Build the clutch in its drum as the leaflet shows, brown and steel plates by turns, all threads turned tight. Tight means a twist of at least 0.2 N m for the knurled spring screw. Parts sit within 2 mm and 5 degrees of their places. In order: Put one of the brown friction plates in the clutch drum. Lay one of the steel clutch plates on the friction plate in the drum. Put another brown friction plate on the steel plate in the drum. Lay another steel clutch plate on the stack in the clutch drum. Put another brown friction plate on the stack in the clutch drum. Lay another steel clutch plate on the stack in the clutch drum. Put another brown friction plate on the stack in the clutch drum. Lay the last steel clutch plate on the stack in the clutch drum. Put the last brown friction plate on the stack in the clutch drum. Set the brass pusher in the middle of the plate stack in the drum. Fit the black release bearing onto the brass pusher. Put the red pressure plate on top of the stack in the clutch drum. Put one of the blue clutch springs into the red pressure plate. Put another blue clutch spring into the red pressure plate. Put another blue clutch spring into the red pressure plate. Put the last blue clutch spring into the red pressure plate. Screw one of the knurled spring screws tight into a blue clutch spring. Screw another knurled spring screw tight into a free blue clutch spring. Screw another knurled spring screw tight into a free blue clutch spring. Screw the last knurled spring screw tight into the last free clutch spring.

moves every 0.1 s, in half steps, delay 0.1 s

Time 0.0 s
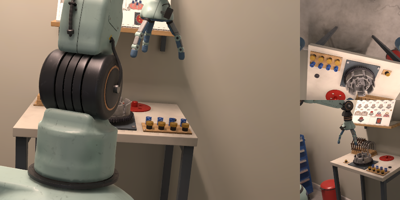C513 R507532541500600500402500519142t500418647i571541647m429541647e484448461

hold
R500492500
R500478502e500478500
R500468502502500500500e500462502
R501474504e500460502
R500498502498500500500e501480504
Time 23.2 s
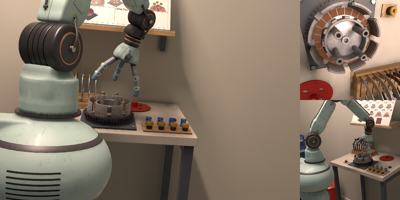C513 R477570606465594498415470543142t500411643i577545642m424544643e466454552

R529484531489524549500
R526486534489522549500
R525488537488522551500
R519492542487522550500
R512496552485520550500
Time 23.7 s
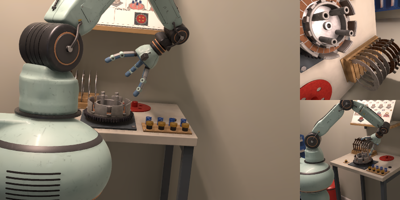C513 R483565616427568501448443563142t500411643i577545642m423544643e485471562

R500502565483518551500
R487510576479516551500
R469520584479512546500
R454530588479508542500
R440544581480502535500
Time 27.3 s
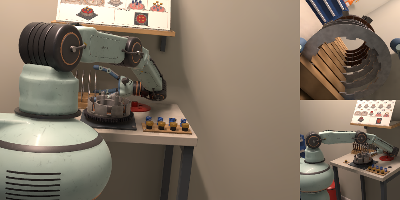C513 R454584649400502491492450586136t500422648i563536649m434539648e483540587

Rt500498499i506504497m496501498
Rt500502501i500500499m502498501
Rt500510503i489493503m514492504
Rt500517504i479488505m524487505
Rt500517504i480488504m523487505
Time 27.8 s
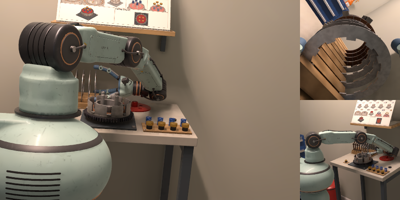C513 R454584649400502491492450586137t500421648i564537648m433539648e483540587

Rt500516503i482490503m521487504
Rt500516503
hold
Ri482490503m521486504
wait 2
R500492500
R500482500
R499466498
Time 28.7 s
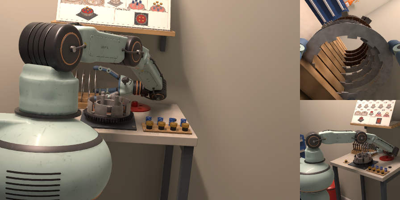C513 R454583649400501491492450586132t500424648i561535650m436538649e483539587

R500456491
R504454474
R507456457
R512456442501502497500
R516454432503504492500
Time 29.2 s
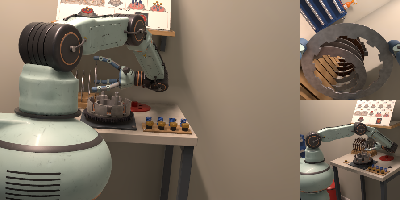C513 R455573644400501492492450586132t500424648i561535650m436538649e484522587

R526446425507508482500
R538440422512510468500
R547448423516508458500
R548462426516502451500
R543478439513496450500
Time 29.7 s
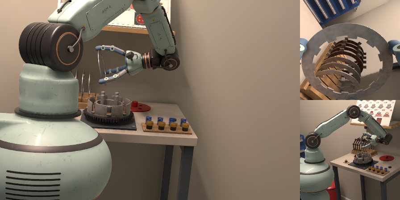C513 R464559622404527503486444582132t500424648i561535650m436538649e486486573

R536488453512490449500
R528500464509486446500
R523508468507484447500
R516516471505482447500
R509520472507482447500
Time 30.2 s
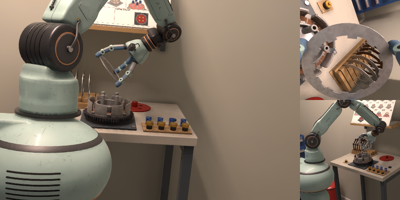C513 R472560610427568499453451573132t500424648i561535650m436538649e478464559

R504524474507484447500
R499526474507484447500
R496530476506484449500
R492534477506484449500t500516504i482491503m521485504
R487538481509484450500
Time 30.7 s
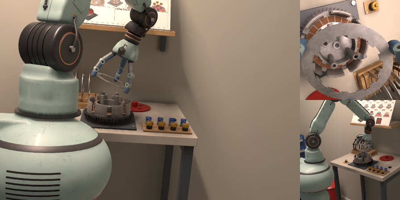C513 R474568603468595496425477562132t500424648i561535650m436538649e464452550

R486536484508486455500
R489526490505490467500
R494516496504494479500
R497508499502496490500
hold
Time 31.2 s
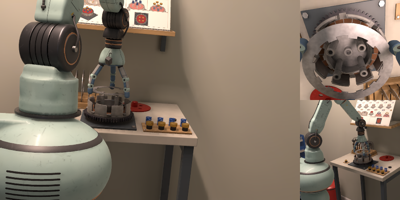C513 R472576600498600499415499553132t500424648i561536650m436538649e454448547

hold
R502502499
R502508499
R501516497500502500500
R500520496
R501518497501500502500
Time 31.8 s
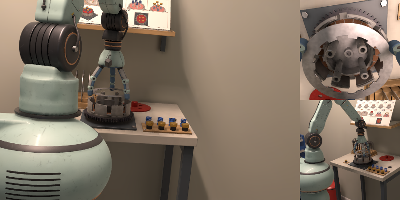C513 R472578600500600500415500553132t500424648i561536650m436538649e454449548

R500510500501500502500
R500504500
Ri483490503m522486504
hold
hold
R499500498t500508502i491495502m511493503
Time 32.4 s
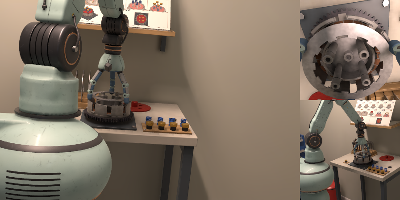C513 R472581600499600500415499553132t500424648i561535650m436538649e455450550

Rt500499500i499500500m500499500
R500500500t500498500i502501500m498501500
Rt500496500i503502500m496502499
Ri503502500
Rt500497499i504502499m497501499
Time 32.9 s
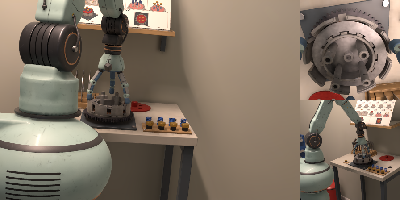C513 R472581600499600500415499553139t500420648i564537649m433540648e455450550

Rt500498498i505503498m497501499
Ri505503498m497501499
Ri505502498
Ri503502498m498501499
hold
hold
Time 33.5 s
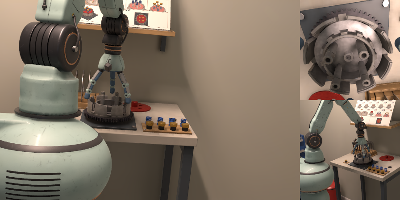C513 R472581600499600500415499553142t500417646i571541647m429541646e455450550

R498490501
R494478501499500498500t500495497i504502497m496502497
R477464502500496491500t500489493i510505493m491505493
R452452506501490482500i509505494
R423452508500486471500
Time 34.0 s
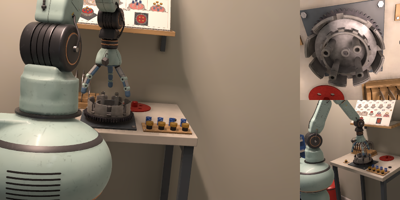C513 R469575600503600500414503551142t500410642i577544642m423545642e452448546

R400458511501482462500
R392462513499480459500
R388462514498480457500
R389464516500482456500m499500500
R387466517500480456500
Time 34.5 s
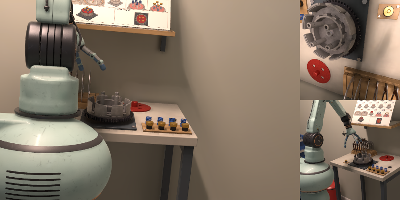C513 R443563603539592504414535536142t500406639i581547640m419547639e436445541

R389468521498480457500
R391474526496482456500
R398490536495482454500
R407504546492482453500
R419524555490484452500
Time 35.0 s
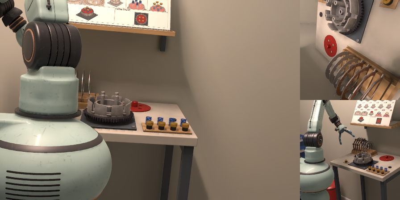C513 R417556610570571511429567522142t500406639i581547640m418547639e413456551

R433542567489486450500
R445556574489488450500
R452564580488490448500
R459568580488490448500
R465566574488490453500
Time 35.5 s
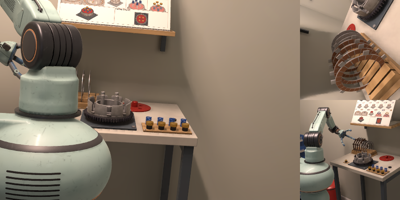C513 R399564629593534515464593507142t500406639i581547640m418547639e388491568

R478550554491492465500
R490534533495496478500
R499518518497498488500
R503508507498498496500
hold
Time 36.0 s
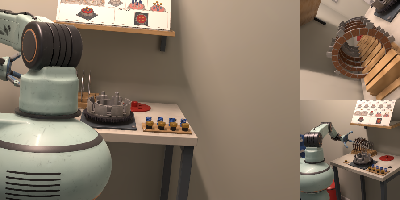C513 R393575641598508518492600499142t500406639i581547640m418547639e382527574

hold
hold
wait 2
R503500501
hold
hold
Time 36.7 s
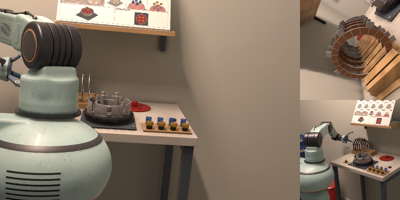C513 R393575641598509519491600499142t500406639i581547640m418547639e382526574

hold
R505506502500502500500
R514514502499504498500
R527526506500506496500
R536534508500508496500
R542534510500508496500
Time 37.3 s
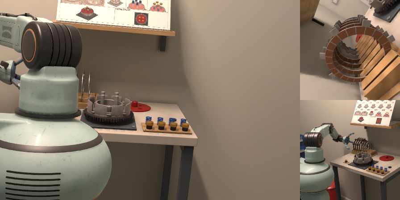C513 R397579642599507515493600499142t500406639i581547640m418547639e384529575

R541526508
R536518506499502498500
R532512503
R523508503
R516504502
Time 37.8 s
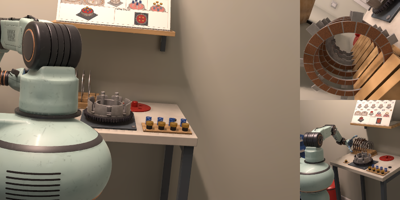C513 R407584644599505512496600499142t500406639i581547640m418547639e388533579

hold
hold
hold
Rt500504503i496497503m505498503
hold
Rt500505503i496498503m504498503
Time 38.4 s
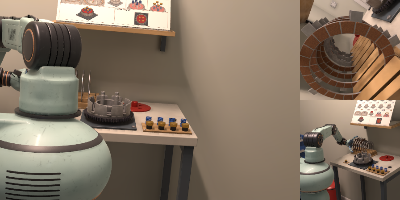C513 R409585644599505512495600499142t500408641i579546641m420546640e389532579

Rt500504503i496498503m503498503
Rm503498502
Rt500503502m503498502
Rt500502500i496498502m505497502
Rt500507502i488493505m512493505
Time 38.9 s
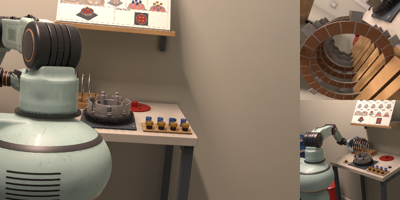C513 R409585644599505512495600499142t500414644i575543644m425543644e389532579

Rt500501500i497498501m501499501
Rt500509504i490494504m509494504
Rt500501501i503502499m497501500
Rt500500501m498502500
Rt500500501i498498500m504498501
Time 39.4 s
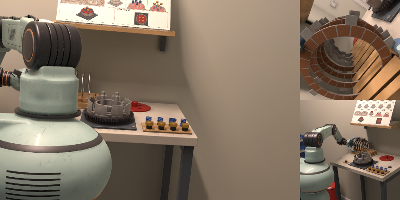C513 R409585644599505512495600499141t500420647i566539648m432539647e389532579

Rt500508503i488493504m513492504
Rt500514504i481488505m521488505
Rt500514503i484490503
Rt500517504i487491502m521486504
Rt500518504i487492502m521484504
Rm521483503
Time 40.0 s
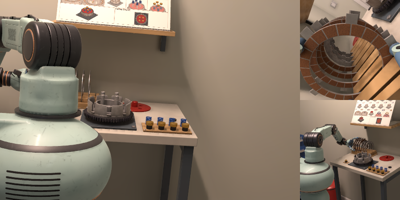C513 R409584644599505512495600500132t500421648i559534650m436539648e389532579

hold
Rt500517504m520482503
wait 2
R500492500t499517504m519481504
R500482500
R501468497t499518504m519480503
R501460493
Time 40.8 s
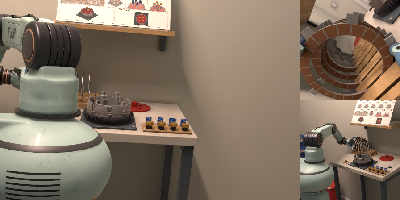C513 R409583644599505512495600499132t500421648i559535650m436538648e389530579

R502454479t499518504i488491501m519479503
R504458463500502500500
R503462446501502502500t499518504i490491501
R501466434501500508500t499518504m519479503
R500464426501500522500t499518504
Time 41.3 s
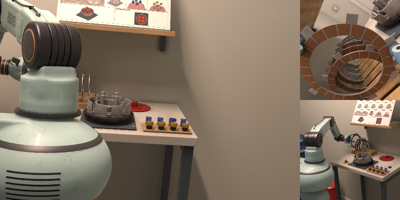C513 R409571635599506512494600500132t500420647i558534649m435536648e389513577

R500462421502502534500t498519504i491492502
R506460419502504545500t498519505i492492502
R517462420502506549500t498519505m519479503
R533464426502508554500t498519505i492492502
R550472434502510554500t498520505i493493502
